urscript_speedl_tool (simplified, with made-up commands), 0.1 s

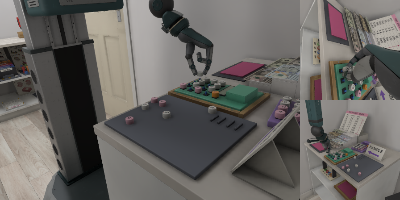R 146 211 687, -1 98 -21, 100 -1 -8, 6, tips 15 32 124, 16 62 125, 7 44 66. Camera 1041, -3 40 92, 100 7 0

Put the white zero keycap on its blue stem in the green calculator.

speedl(in_tool([0.008, 0.000, 0.044, 0.00, 0.00, 0.00]), a=5)
rq_move(255)
set_thumb([0.000, 0.000, 0.000])
set_index([-0.003, 0.011, 0.001])
set_middle([0.000, 0.000, 0.000])
